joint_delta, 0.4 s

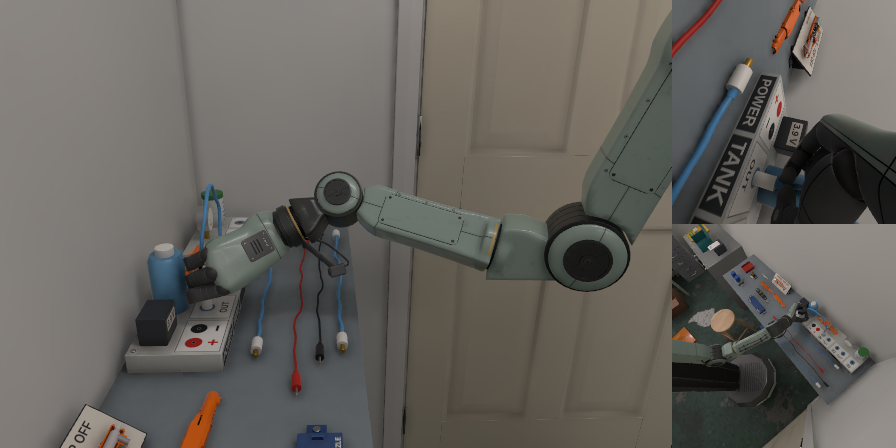R joints -16 11 90 39 -46 -112, 697 264 65, 85 7 -52, -8 100 0, 0, tips 21 47 127, 25 63 130, 8 54 76, -14 52 68. Torso joints 695. Base. Camera 106 768 467, 51 -77 -37, -84 -55 0

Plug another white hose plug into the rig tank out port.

R500498507499497500500t502501498i500502498m500499505r500497508 B500500500
